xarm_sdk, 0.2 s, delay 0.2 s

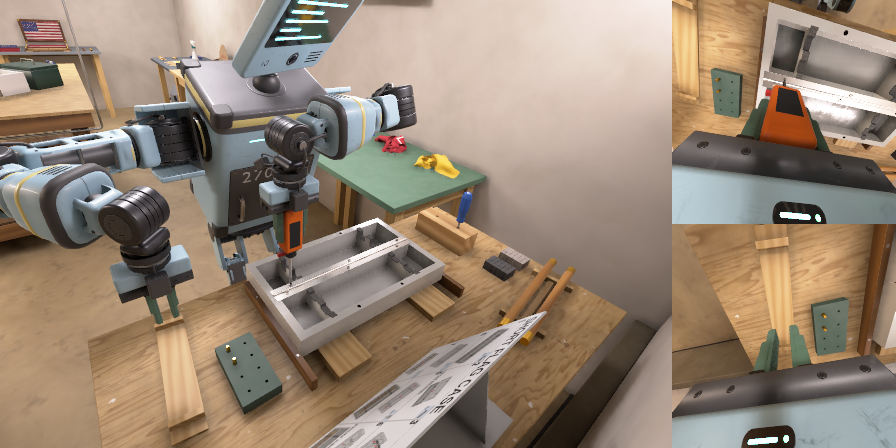R 410 -381 159, 1 0 -100, 0 100 0, 17. L 396 -113 232, 1 0 -100, 0 100 0, 42. Base. Camera 918 -407 643, -66 53 -54, 59 80 6
right.set_servo_cartesian([410.3, -381.1, 158.7, 179.8, 0.4, 180.0])
right.set_gripper_position(131)
left.set_servo_cartesian([396.4, -112.9, 232.4, -179.9, 0.3, 180.0])
left.set_gripper_position(323)
base.move(0.0, 0.0, 0.0)

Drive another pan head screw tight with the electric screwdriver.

right.set_servo_cartesian([410.8, -381.4, 158.6, 179.8, 0.4, 180.0])
left.set_servo_cartesian([396.7, -113.5, 222.4, -180.0, 0.3, 179.9])
left.set_gripper_position(246)
base.move(0.0, 0.1, 0.0)
